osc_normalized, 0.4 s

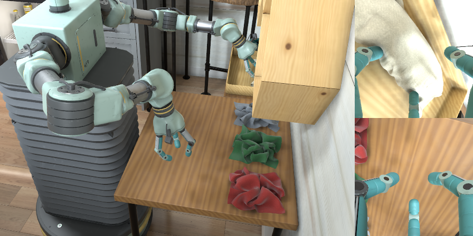R 462 -239 111, 25 0 -97, -93 26 -25, 50, tips 0 -33 146, 29 16 146, -28 17 147. L 710 449 46, 70 0 -72, 72 0 70, 100, tips 0 58 147, 50 -29 146, -50 -29 147. Base. Camera 618 -999 846, -16 77 -62, 98 20 0

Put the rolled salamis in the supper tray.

[0.000, 0.000, 0.000, 0.000, 0.000, 0.000, 0.29, 0.000, 0.000, 0.000, 0.000, 0.000, 0.000, 0.000, 0.000, 0.000, 0.085, 0.001, 0.006, -0.001, -0.034, -0.001, -0.41, 0.000, 0.000, 0.000, 0.000, 0.000, 0.000, 0.000, 0.000, 0.000, 0.000, 0.000, 0.000]
